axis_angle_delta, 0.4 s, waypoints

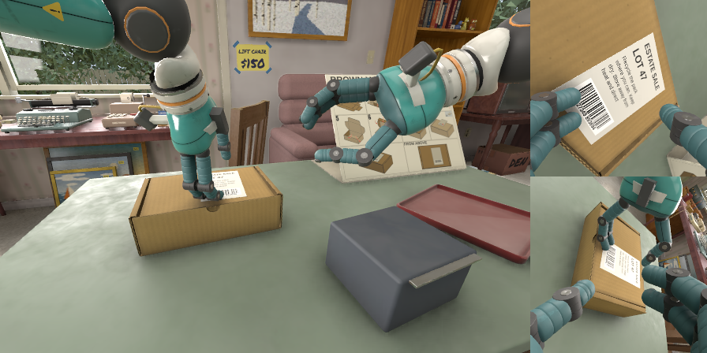R 481 -179 178, 37 81 -45, 68 9 73, 40, tips 0 -29 146, 12 28 146, -12 28 147. L 566 -40 103, 48 -23 -85, 76 -39 53, 67, tips 0 44 146, 12 -40 146, -12 -40 146. Base. Camera 193 -24 249, 89 -24 -39, -26 -97 0

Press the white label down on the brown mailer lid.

right position: 0.0 0.0 0.0; gripper: 4.0; thumb: 0.0 0.0 0.0; index: 0.0 0.0 0.0; middle: 0.0 0.0 0.0
left position: 0.1 2.0 3.9; rotation: -0.55 -0.84 0.02 0.2; gripper: 7.5; thumb: 0.0 0.2 0.0; index: 0.0 -0.6 0.1; middle: 0.0 -0.6 0.1
base: 0.0 0.0 0.0
